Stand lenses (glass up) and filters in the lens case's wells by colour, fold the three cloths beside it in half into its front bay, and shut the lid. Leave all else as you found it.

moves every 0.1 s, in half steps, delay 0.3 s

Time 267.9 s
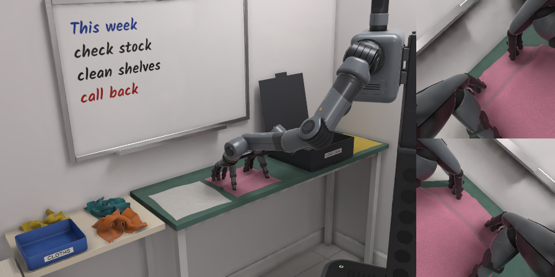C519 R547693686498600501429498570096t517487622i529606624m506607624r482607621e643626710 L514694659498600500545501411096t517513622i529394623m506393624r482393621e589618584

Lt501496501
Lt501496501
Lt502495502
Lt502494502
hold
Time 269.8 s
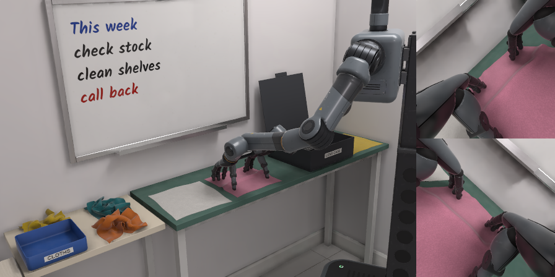C519 R548693686498600501429498570096t517487621i529606624m506608624r482607621e643626710 L514694659498600500545501411096t518511622i529394623m506393624r482393621e589618584

Rt501504501 Lt500497500m500501501
R498506502
Rt500513503i499492501m500493501r500495500 Lt499487503i499509501m500506500r500505500
Rt499512502i499487501m500488500r501489500 Lt499488502m500512500r501511500
Rt499509502i499493501m500487501r501488500 L498508500t499491502i499508501r501511500
Rt500504501i500495500m500488500r500495500 L498508500t500494501i499506500m500511500r501509500
Rt500510502i500497501m500499501r500495500 Lt500496501m500506500
Rt501526502i499488501m500495501 Lm500506500
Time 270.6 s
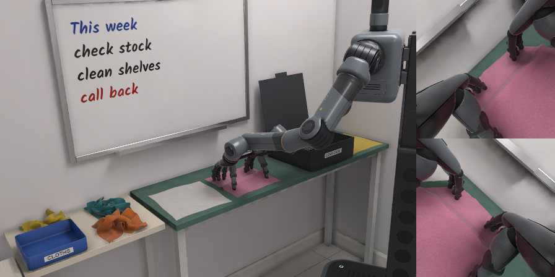C519 R548693685498600501429498570087t517494623i528595625m506601624r483597621e643626710 L514694659499600500545501411090t517507622i528403625m506400624r483402621e589618584

Rt502541499i499482501m500491501r500497500 Lt500487502i500502500m500503500r500504500
Rt503544496i499481499m500489500 L500506498t501474502i499509501m500506501
Rt503536495i499486499m500490500r500498500 Lt501463500i499516501m500509501r500503500
R498510508t503530492i499484496m500484498r501493500 L496508502t501469499i499513500m500508500r500503500
R498506506t501512496i499487497m500483498r501487500 Lt501478499i500507500r500504500
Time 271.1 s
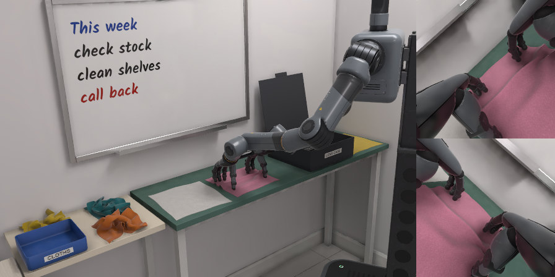C519 R548693685498600500429499570062t516510625i527581626m506594625r483593621e643626710 L514694659499600500545501411083t517506623i528408625m506405624r483408621e589618583

R500506504t499497501i499493499m500486499r501484500 L498512504t501486498i500504499m500505499r501509500
Rt499491503r502483500 L500512504t501490499m500506500r501511500
Rt499490503i500502501r501486500 Lt501492499r501509500
Rt499484503i501509501m500497501r500497500 Lt501493500i500501500r501506500
Rt499481502i501516501m500503501r499508500 Lt501494500
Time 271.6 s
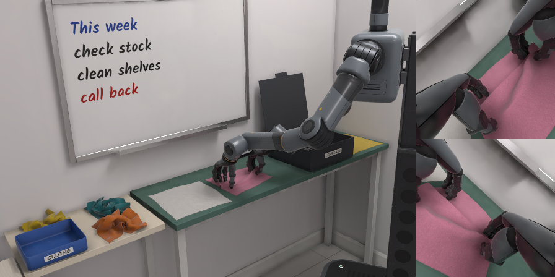C519 R548693686498600501429498570016t518537620i525564623m506575624r485575621e643626711 L514693659499600499546500411053t516488624i526422625m506416624r484418621e588618583

Rt499474502i502521501m500510501r499512500 Lt501495500i500499500r500502500
Rt500468500i502519500m500518500r499514500
Rt500465498i501514500m500522499r499515500 Lt501495500r500501500
Rt500468497m500513499r499512500
Rt500476496m500503500 Lt501495500i500499500
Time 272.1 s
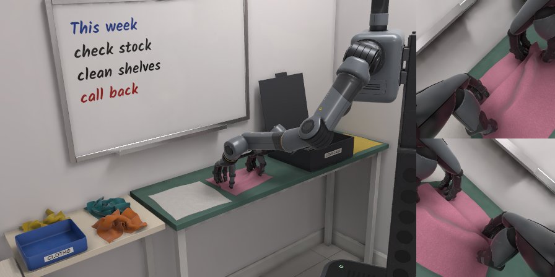C519 R547693686498600501429498570044t517520623i527582625m506580625r485579621e643626711 L514693659499600499545500411052t516489624i526423625m506419624r485424621e588618584

Rm500497501
Rt500508502 Li500499500
Rt500515503m500496501
Rt500515503m500496500
Rt500510501m500495500
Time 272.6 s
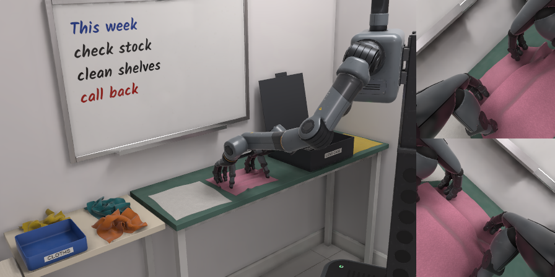C519 R548693686498600501429498570093t517484620i528592625m506596624r483592621e643626711 L514693659499600499545500411053t516490624i526422625m506419624r485425621e588618584

Rt500507501 Lt501492500i500501500m500501500
Rt500507501m500495500 L500510500t502481498i499507499m500504499
L500508500t503468494i499514498m500508499
R498506502t500507501 L500506500t504458489i499519496m500510498
Lt504464488i499517496m500511498r500504500
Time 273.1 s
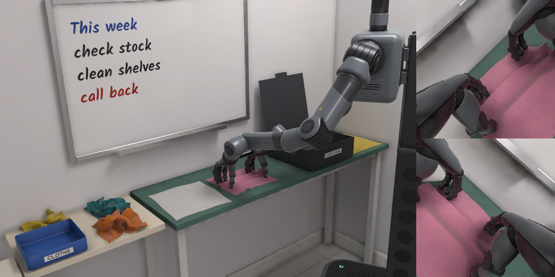C519 R548693685498600501429498570078t517498623i528592625m506593624r483592621e643626711 L514693659499600499545500411051t516489624i526423624m506420624r485425621e588618584

Rt500507501 L500504500t502479492i499515496m500511498r501508500
Rt500508501m500498501 Lt501490497i499512497m500510499r501509500
R500504502m500499501 L500504498t502490496i499513496m500508499r501508500
Lt502488495i499515495m500507499r501507500
L498508500t502486494i499517495m500507499r501506500
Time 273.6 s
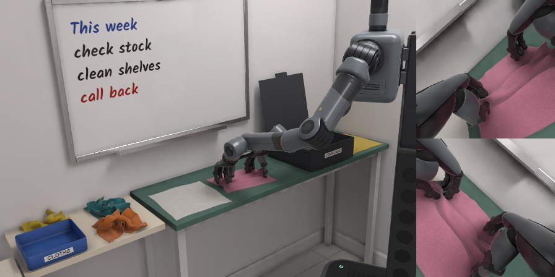C519 R548693685498600500429499570076t516500623i528592625m506591624r483592621e643626711 L514694659499600500545501411000t518452616i525439622m506435622r486432621e589618583

Rt501506500
Rt501505500m500499500 Lt502485493i499518494m500507499r500504499
L500508498t502483492i498519493m500507498r500504500
Rm500499500 L500506498m500507497
R498508502t501503501 Lt503482491i498520492m500508497r500503500
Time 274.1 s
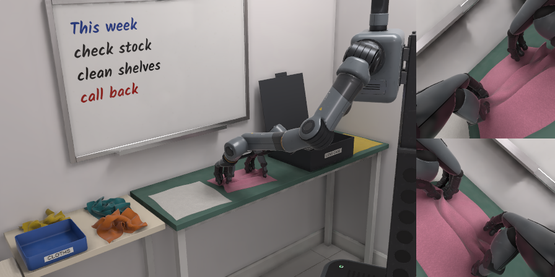C519 R548693685498600500429498570072t516503624i528592625m506592625r483592621e643626711 L514694659498600501545502411000t518452617i525440624m506440623r486439621e589618583

R498506502 Lt503481490
Rt501503501 Li498521491r500502500
Rt501502500m500501500 Lm500508497
hold
R498504502 L498506500t503480490
Rt501501500 Lm500509496
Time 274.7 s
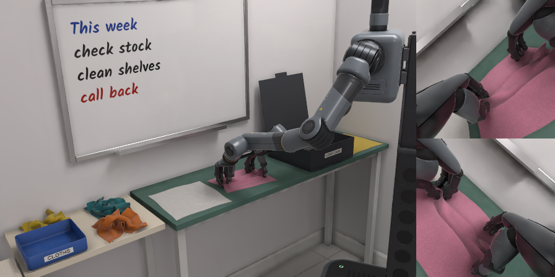C519 R548693685499600500429499570073t516503624i528592625m506592625r483592621e643626711 L514693659499600501545501411000t518452618i525439625m506441624r487444621e589618583

R498506502 Li498522491
Lr500501500
Rt502501500
Rt502500500 L500506500
Lt503480489
R498504502m500502499
Rt502500500
Rm500502500
hold
R500506500t501500500m500499500 L498504500
Rm500499500
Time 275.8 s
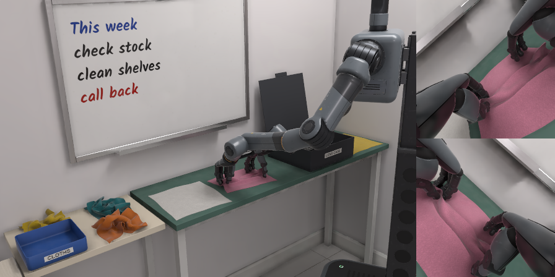C519 R548693686499600500429499570075t517502623i528592625m506593624r483592621e643626711 L514693659499600501545501411000t518452618i525439625m506441624r487445621e589618583

Li498523490
R498504500t501499501 L500506500
hold
Rm500499501
R500506500
hold
R500506500
Rt501498499
R500504500m500500499
hold
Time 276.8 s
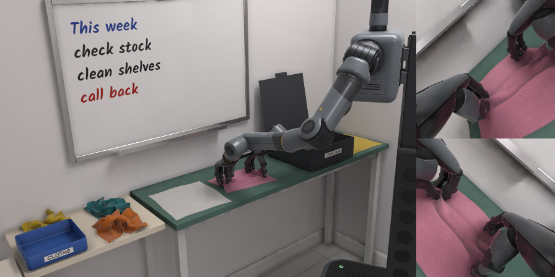C519 R547693686499600500429499570074t517502624i528592625m506592625r483592621e643626711 L514693659499600501545501411000t518452618i525439625m506441624r487445621e589618583

hold
R500506500 L500504500
hold
L498506500
R500504500
Rm500500501
hold
R498506500
L500504500
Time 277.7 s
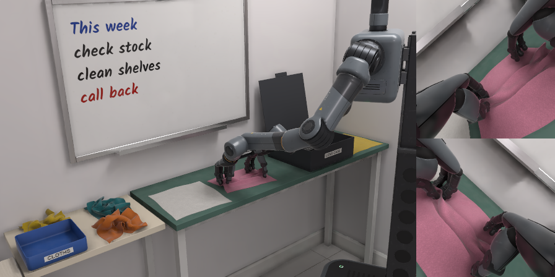C519 R548693686498600500429499570075t517501623i528592625m506592625r483592621e643626711 L514693659499600501545501411000t518452618i525439625m506441624r487445621e589618583

hold
Rm500501500 L498506500
R500504500
Rt500499500
Rm500501500
hold
R500506500
hold
hold
L500504500
Rm500502500
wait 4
R500504500500500498500
hold
Rt500499501
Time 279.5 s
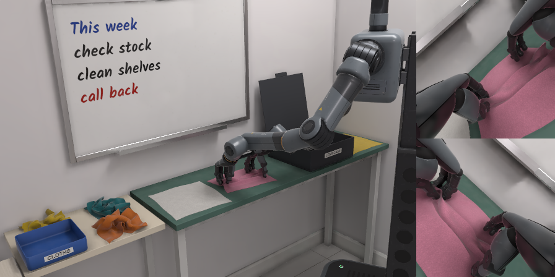C519 R548693686499600500429499570075t517501623i528592625m506593624r483592621e643626711 L514693659499600501545501411000t518452618i525439625m506441624r487445621e589618583

R498504502
R498506502
Rm500500501
Rt500500499
R500504500
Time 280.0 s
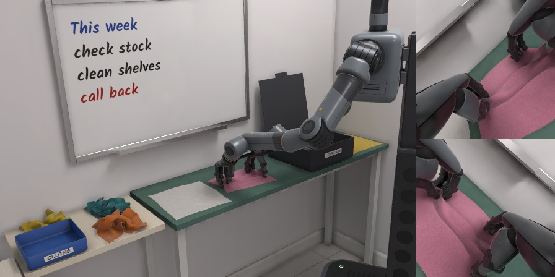C519 R547693686499600500429499570076t517501624i528592625m506593624r483592621e643626710 L514693659499600501545501411000t518452618i525439625m506441624r487445621e589618583

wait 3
Rt500501500
hold
R498506502m500499500
hold
hold
R500504502
hold
hold
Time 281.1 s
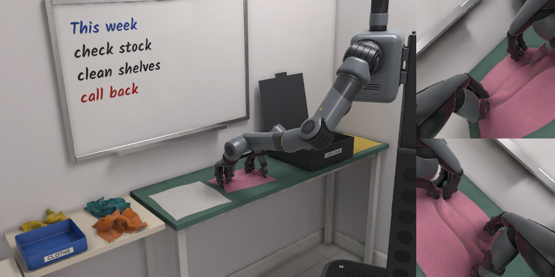C519 R547693686499600501429499570076t517500623i528592625m506593625r483592621e643626710 L514693659499600501545501411000t518452618i525439625m506441624r487445621e589618583

Rt500502501
hold
R500506500
hold
hold
hold
Rt500502500
hold
R500504502m500498500
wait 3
R498506502t500502499
hold
hold
R500504500
hold
hold
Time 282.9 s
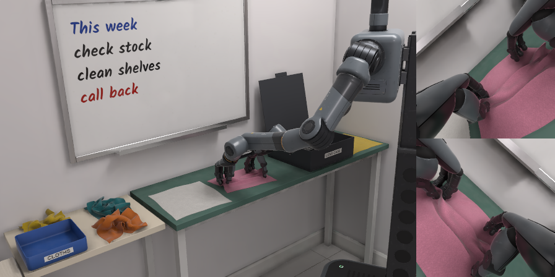C519 R547693686499600501429499570074t517502623i528592625m506593624r483592621e643626710 L514693659499600501545501411000t518452618i525439625m506441624r487445621e589618583

Rt500500501
hold
R500506502
Rm500498500
R500506500
R500504500
hold
Rt500499500m500498501
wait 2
R500506500
hold
Rt500499500
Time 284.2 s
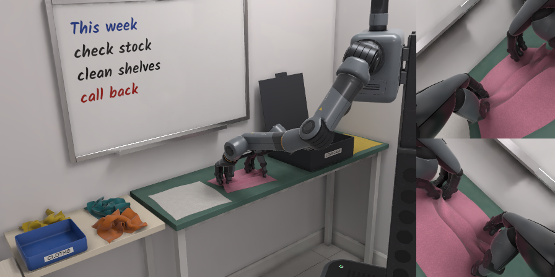C519 R547693686499600501429499570074t517501624i528592625m506592625r483592621e643626710 L514693659499600501545501411000t518452618i525439625m506441624r487445621e589618583

hold
R500504500m500499500
hold
hold
Rt500498499
R500506500
hold
R500504500m500499500
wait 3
R500506500t501500501
hold
hold
R500504500
hold
hold
Lr500501500
hold
hold
R500506500
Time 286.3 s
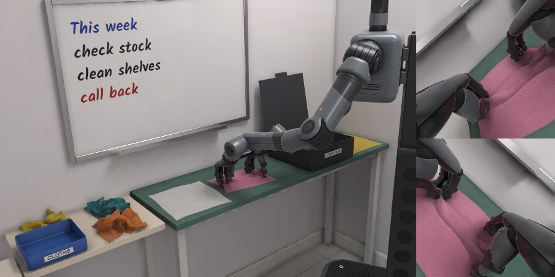C519 R547693686499600501429499570075t517501624i528592625m506592624r483592621e643626710 L514693659499600501545501411000t518452618i525439625m506441624r487446621e589618583

Rt500500499
R500504500
Rm500500501
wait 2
R500506500
hold
Rt500500501
hold
Rm500499500
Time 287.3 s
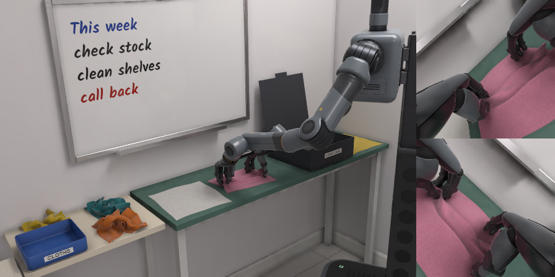C519 R547693686499600501429498570075t517501623i528592625m506593625r483592621e643626710 L514693659499600501545501411000t518452618i525439625m506441624r487446621e589618583

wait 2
Rt502514500i499485500m500487500r501485500
Rt504529500i499488501m500490502r501487501
Rt504530500i499487500m500488500r501488501
Rt504527500i499489500m500488500r501490501
Rt504526498i499489500m500487499r501489500
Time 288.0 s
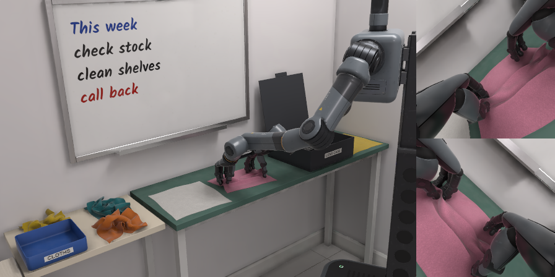C519 R547693685499600501429499570061t517507624i527582625m506588625r484582622e643626710 L514693659499600501545501411000t518452618i525439625m506441624r487446621e589618583

Rt505525497i499489500m500488500r501489500
R496510510i499489499m500489499r501489499
Ri499488498m500489498r501489498
Ri499488497m500488497r501489498
Ri499489497m500489497r501490498
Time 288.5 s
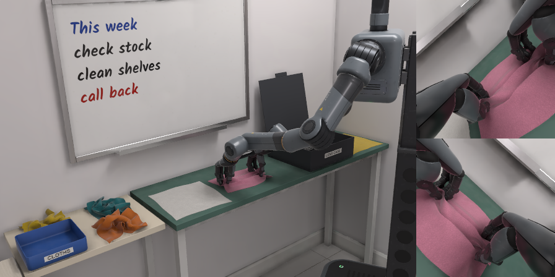C519 R548692684500600499428500570026t520528626i525568625m506572625r486568622e643626710 L514693659498600501546501411000t518452618i525439625m506441624r487446621e589618583

Ri499490497m500489497
Rm500490497
hold
Rm500495499
hold
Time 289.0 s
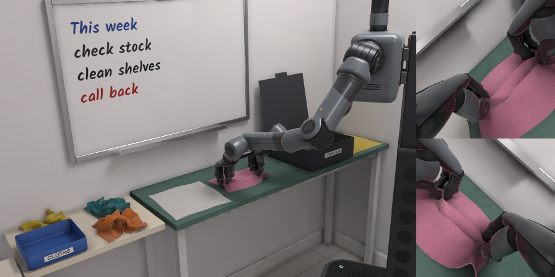C519 R548693685499600500429500570003t521534625i524552622m506555621r487554620e643626710 L514693659499600501545501411000t518452618i525439625m506441624r487446621e589618583

hold
Rm500499499
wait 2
R498506508 L498502500
R498504512502502500500 L496496500
R496498512 L496490500498500498500
R498492508 L498486502
R500484504 L500482502
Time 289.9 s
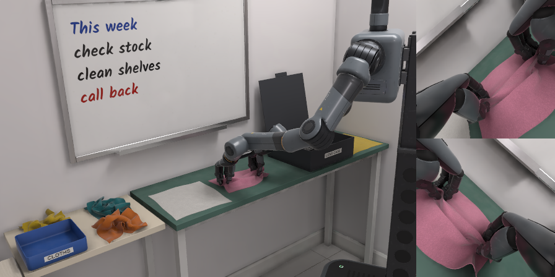C519 R548693685499600500429500570000t522534625i524551622m506550620r487553620e643626710 L514693659499600501545501411000t518452618i525439625m506441624r487446621e589618583

R502480502 L502480500
R500478500 L500476500
R500478500 L500478498
R500480500 L500480500
R500482500 L500482500
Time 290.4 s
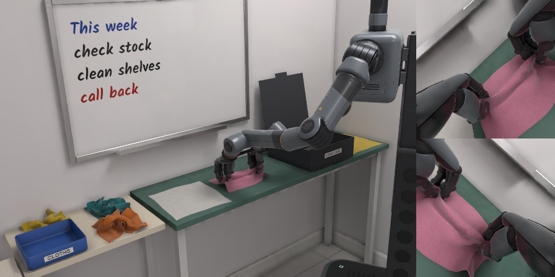C519 R547689687499600500429499571000t522536625i524552622m506550620r487553620e644626711 L514688659499600500545500411000t518452618i525439625m506441624r487446621e588617581

R500486502 L500486500
R500490500 L500492500
R500494500 L500494500
hold
hold
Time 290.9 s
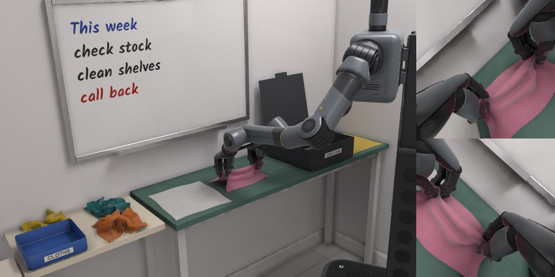C519 R547684687499600500429499571000t522536625i524552622m506550620r487553620e644626712 L514684659499600500545500411000t518452618i525439625m506441624r487446621e588616580

hold
R502506496 L502508500500500502500
R504514494500500502500 L502516500
R502520494 L502522498
R500522498 L500522500
R500520500 L500522500
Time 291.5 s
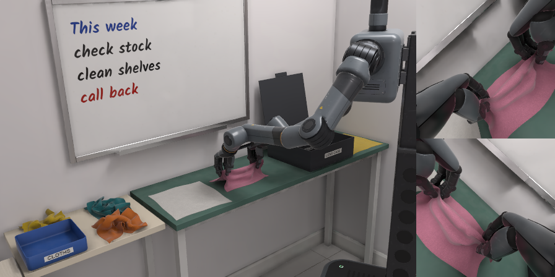C519 R547685686499600501429499571000t522536625i524552622m506550620r487553620e644626712 L514685659499600500545500411000t518452618i525439625m506441624r487446621e589616580

R500520500 L500520500
R502518500 L500518500
R500514498 L500514500
R500512500 L500512500
R500510502 L500508502
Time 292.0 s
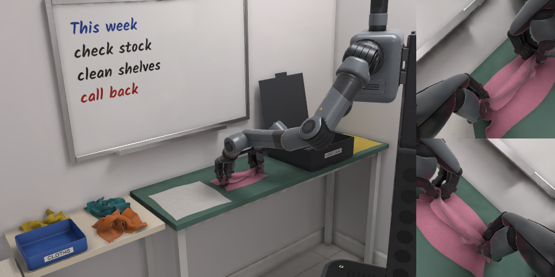C519 R548691686498600501429499571000t522536625i524552622m506550620r487553620e644626710 L514691659499600500545500411000t518452618i525439625m506441624r487446621e589617582

L502506500
L502506500500500500500
hold
R502504504
hold
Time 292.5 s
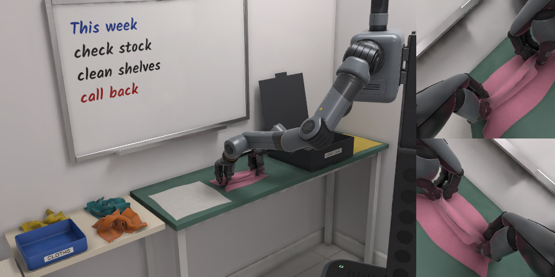C519 R547692685498600500429498570000t523536625i524552622m506550620r487553620e644626710 L514692659498600500545501411000t518452618i525439625m506441624r487446621e589617582

hold
hold
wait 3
R500504502t493495499i501512503m500515506r499510501 Lt502486494i499518494m500505498r500495501
Rt491488498i502520503m500522505r499515501 Lt499514506i501493502m500484503r498478504
Rt491479498i503528502m500526504r498519501 Lt498545507i503469502m500466504r496455502
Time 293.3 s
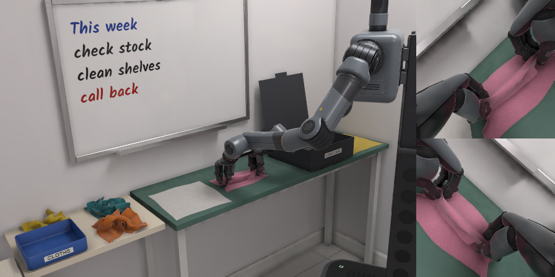C519 R548692685498600500429499571000t523536624i524553622m506550620r487553620e644626710 L514692659498600500545501411000t518452618i525439625m506441624r487446621e589618582

Rt495474498r498518501 Lt499557504i504460500m500460502r496454498
R500502500t498471497i502517499m500519499r499513501 Lt500547499i503465497m500471499r497468496
Rt502481500i501514500m500522499r498518500 Lt501538492i502480495m500480496
Rt503484501i501514500m500528498r498519500 Lt500525491i501491497m500490497
R500502500t503487501i501515500m500530496r498518499 Lt500511496r500499499
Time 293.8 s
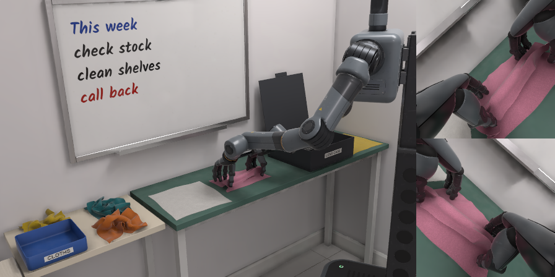C519 R548693686498600501429499571052t514511622i527582625m506577624r485577621e644626710 L514692659498600500545501411081t517500625i528402626m506403627r482398622e589618583

Rt503485499i501512500m500530495r498519499 Lt500498501i500499500m500499500
R500504500t502485497m500516498 Lt500492503
Rt502487496i501505499m500498503 Lt500493503
Rt501492496m500489504r500502500
Rt500499500i500503499m500487504
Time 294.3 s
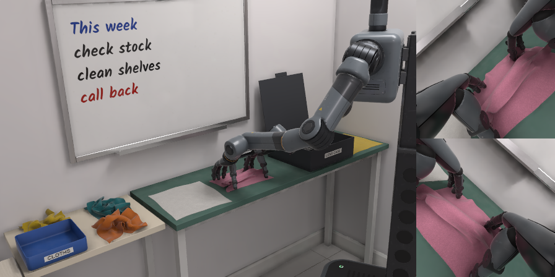C519 R548693686499600500429499571096t517488622i529603624m506620620r482605621e644626710 L514693659498600500545501411096t517517621i529393623m506393625r482394621e589618582

Rt499505502m500489502 L500502500
R502502500t499506503m500492502 L500504500
R502504500t499504502m500493502 L500504500
Rm500494501 L500504500
Rt500502501m500493501 L500504500
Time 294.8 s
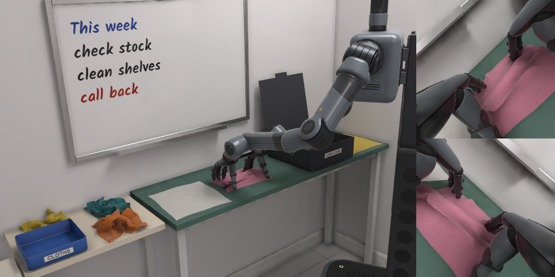C519 R548693686498600501429498571096t517485621i529606623m506608624r482607621e644626710 L514693659498600500545501411096t517513622i529394623m506393625r482393621e589618583

R500504500t500502501 L500504500
L500506500
Rt500503501
hold
Lt499499500
